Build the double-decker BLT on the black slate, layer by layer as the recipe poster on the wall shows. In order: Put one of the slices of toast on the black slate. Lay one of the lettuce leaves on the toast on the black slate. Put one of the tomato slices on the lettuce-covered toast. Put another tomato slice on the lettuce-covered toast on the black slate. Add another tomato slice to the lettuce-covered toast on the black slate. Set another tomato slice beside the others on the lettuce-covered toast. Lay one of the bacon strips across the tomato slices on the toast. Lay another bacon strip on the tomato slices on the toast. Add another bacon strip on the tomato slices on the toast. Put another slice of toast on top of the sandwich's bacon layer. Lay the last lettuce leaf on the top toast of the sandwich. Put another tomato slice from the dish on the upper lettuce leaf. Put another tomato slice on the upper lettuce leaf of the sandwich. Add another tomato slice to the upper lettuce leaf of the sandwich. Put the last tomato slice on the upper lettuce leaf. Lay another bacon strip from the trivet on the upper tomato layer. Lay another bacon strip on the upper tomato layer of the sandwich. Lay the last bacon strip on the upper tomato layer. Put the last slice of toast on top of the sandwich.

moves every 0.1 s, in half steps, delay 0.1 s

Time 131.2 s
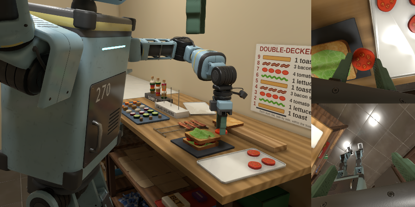C515 R518498372500600500476500403110e450451337 L559588498501600500507500400042e527514566

L421488572501464502500e425498577
L427500568501462502500e424504567
L436512559500464500500e429508555
L457522538500470500500e454510533
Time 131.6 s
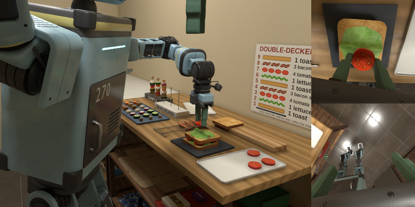C515 R518497372500600500476500403110e450451337 L545587512501600500532500405042e514514578

L480524518501478502500e483506512
L495516506
hold
L500500500500500500500
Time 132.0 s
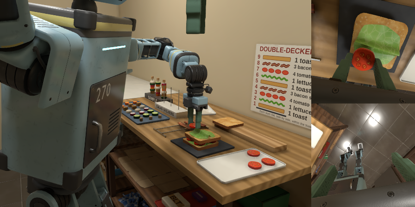C515 R518498372500600500476500403110e450451337 L541592515500600500544500410042e508516583

hold
L500502500
L500512500
L500520500
